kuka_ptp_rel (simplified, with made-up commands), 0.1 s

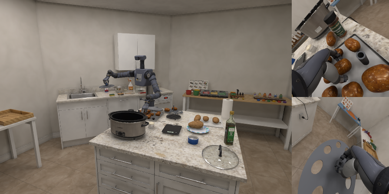R joints 70 62 -58 110 71 -73 25, 552 -261 303, 0 0 -100, 94 34 0, 9, tips 14 30 124, 15 62 126, 7 45 63, -10 43 56, -22 42 51. L joints 7 37 16 79 31 -61 5, 513 568 31, 0 -1 -100, -92 -40 0, 59, tips 15 -10 125, 24 -84 125, 6 -84 125, -10 -41 66, -21 -40 59. Torso joints 867. Base. Camera 1844 2095 715, -65 -73 -22, -75 67 0

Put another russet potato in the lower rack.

R: GRIP(0.0)
L: GRIP(58.5)
L: SET_thumb({thumb_x 0.0, thumb_y -2.1, thumb_z 0.0})
L: SET_index({index_x 0.0, index_y 1.3, index_z 0.0})
L: SET_middle({middle_x 0.0, middle_y 2.1, middle_z 0.0})
